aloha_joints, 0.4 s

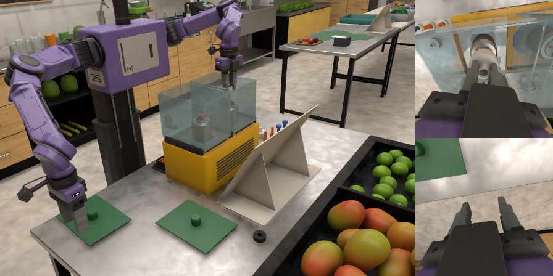R joints 105 63 44 58 -43 -79 -81, 519 -594 146, 1 0 -100, 100 0 1, 54. L joints 115 32 70 96 -39 -98 72, 507 103 312, 0 0 -100, -30 -95 0, 22. Torso joints 786. Base. Camera 1238 -884 718, -58 68 -45, 77 64 -4
[2.003, 0.551, 1.221, 1.668, -0.688, -1.718, 1.249, 0.24, 1.827, 1.104, 0.774, 1.006, -0.752, -1.376, -1.419, 0.57, 0.786, 0.000, 0.000, 0.000]

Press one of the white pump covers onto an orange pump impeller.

[1.998, 0.554, 1.217, 1.675, -0.698, -1.708, 1.248, 0.00, 1.827, 1.104, 0.774, 1.006, -0.752, -1.376, -1.419, 0.57, 0.786, 0.000, 0.000, 0.000]
